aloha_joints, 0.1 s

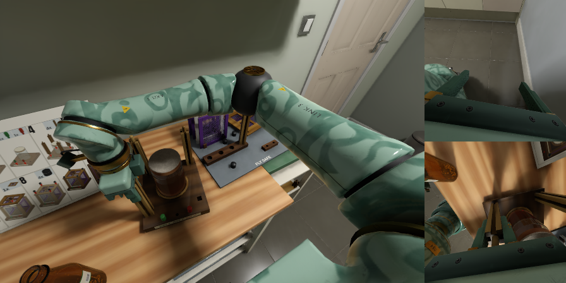R joints 99 5 -92 95 -123 108 -26, 416 44 978, 0 -1 -100, 99 -16 0, 26. L joints -5 25 -55 39 70 -63 17, -97 336 468, -71 -1 -71, 12 98 -13, 110. Torso joints 312. Base. Head -27 44. Camera 148 -37 1351, 64 -32 -70, -45 -89 0
[-0.085, 0.440, -0.955, 0.688, 1.221, -1.108, 0.293, 1.00, 1.730, 0.091, -1.604, 1.650, -2.154, 1.878, -0.448, 0.23, 0.312, 0.000, 0.000, 0.000, -0.465, 0.773]

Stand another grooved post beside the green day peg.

[-0.085, 0.442, -0.955, 0.692, 1.222, -1.111, 0.295, 1.00, 1.706, 0.090, -1.616, 1.650, -2.168, 1.858, -0.437, 0.00, 0.312, 0.000, 0.000, 0.000, -0.464, 0.772]
